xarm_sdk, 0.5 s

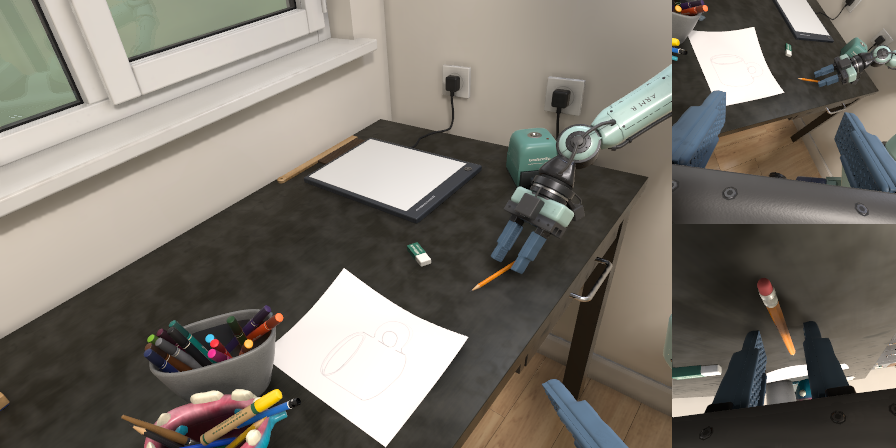R 169 -399 18, 58 36 -73, -52 85 0, 34. L 363 83 289, 0 -91 -41, -92 -15 35, 94. Camera 424 243 576, 5 -83 -56, -99 3 -13
right.set_servo_cartesian([168.8, -399.2, 18.5, -179.9, 43.0, -148.5])
right.set_gripper_position(308)
left.set_servo_cartesian([362.6, 83.2, 288.9, 139.2, -57.6, -44.4])
left.set_gripper_position(850)

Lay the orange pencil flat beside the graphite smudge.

right.set_servo_cartesian([156.6, -406.8, 58.4, -179.9, 43.0, -148.4])
left.set_servo_cartesian([362.5, 83.1, 288.9, 139.2, -57.6, -44.4])
